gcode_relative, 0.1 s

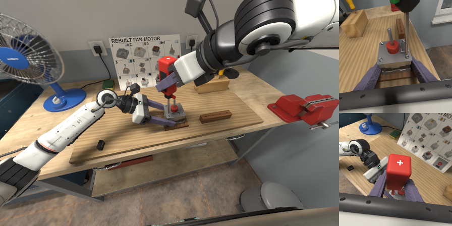R 476 -37 1130, 57 47 -67, 64 -77 0, 42. L 497 -54 950, 9 -83 -55, -99 -11 0, 82. Base. Camera 150 -10 1331, 69 -9 -72, -12 -99 0

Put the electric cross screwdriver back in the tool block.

T1 G91 G1 X10.5 Y0.9 Z2.8 A0.0 B0.0 C-0.5 S31.7
T2 G91 G1 X0.0 Y0.0 Z0.0 A0.0 B0.0 C0.0 S71.6
